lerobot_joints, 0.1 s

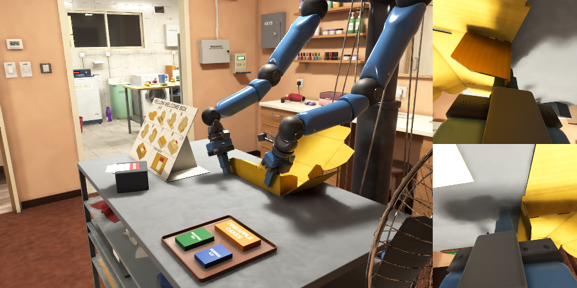R joints 3 35 35 26 -75 77, 600 -146 862, -3 42 -90, -100 -5 1, 0. L joints -7 25 57 26 -80 92, 567 64 879, -1 -43 -90, 100 -1 -1, 7. Torso joints 815. Base. Camera 1306 894 1316, -52 -81 -26, -84 54 -3
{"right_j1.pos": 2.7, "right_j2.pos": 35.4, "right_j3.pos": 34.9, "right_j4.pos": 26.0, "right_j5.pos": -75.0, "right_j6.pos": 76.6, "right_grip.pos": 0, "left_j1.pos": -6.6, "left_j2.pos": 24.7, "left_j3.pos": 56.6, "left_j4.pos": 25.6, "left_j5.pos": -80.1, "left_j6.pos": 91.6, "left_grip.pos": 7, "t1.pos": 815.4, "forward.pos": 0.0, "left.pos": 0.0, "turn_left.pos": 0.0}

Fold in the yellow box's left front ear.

{"right_j1.pos": 3.4, "right_j2.pos": 32.3, "right_j3.pos": 40.7, "right_j4.pos": 25.1, "right_j5.pos": -79.4, "right_j6.pos": 72.1, "right_grip.pos": 0, "left_j1.pos": -6.6, "left_j2.pos": 24.6, "left_j3.pos": 56.2, "left_j4.pos": 25.6, "left_j5.pos": -79.3, "left_j6.pos": 91.3, "left_grip.pos": 0, "t1.pos": 815.1, "forward.pos": 0.1, "left.pos": 0.0, "turn_left.pos": 0.0}
